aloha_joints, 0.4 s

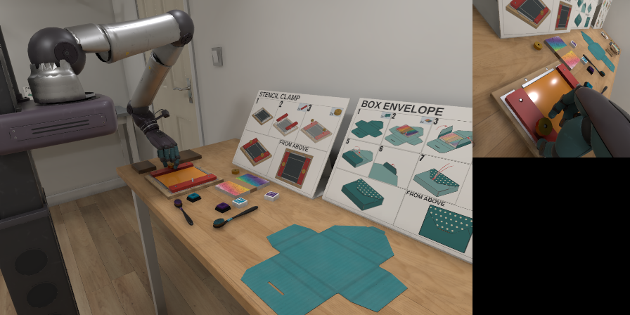R joints -13 81 46 102 92 -82 1, 360 209 39, -1 -1 -100, 34 -94 0, 22, tips 16 21 124, 15 73 125, 6 44 74, -10 41 64, -22 40 58. Torso joints 825. Base. Camera -23 -863 419, 50 80 -32, 83 -55 -8
[-0.230, 1.417, 0.799, 1.779, 1.598, -1.436, 0.011, 0.23, 0.016, 0.021, 0.124, 0.015, 0.073, 0.125, 0.006, 0.044, 0.074, -0.010, 0.041, 0.064, -0.022, 0.040, 0.058, 0.825, 0.000, 0.000, 0.000]

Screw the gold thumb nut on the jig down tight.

[-0.234, 1.401, 0.786, 1.789, 1.542, -1.414, -0.040, 0.23, 0.016, 0.021, 0.124, 0.015, 0.073, 0.125, 0.006, 0.044, 0.074, -0.010, 0.040, 0.066, -0.021, 0.040, 0.059, 0.825, 0.000, 0.000, 0.000]
